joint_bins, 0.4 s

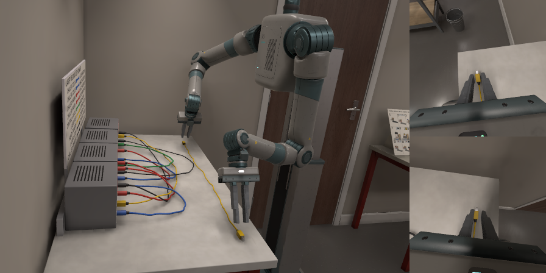R joints 52 59 -108 119 36 -90 169, 346 -454 60, 0 -50 -86, -100 1 0, 21. L joints -11 -6 17 121 -31 -98 66, 332 436 61, -1 50 -87, 100 3 0, 21. Torso joints 916. Base. Camera 720 1260 598, -26 -92 -29, -96 24 11

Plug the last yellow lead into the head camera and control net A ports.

128 127 128 128 128 128 128 43 128 128 129 127 129 129 128 43 128 128 128 128
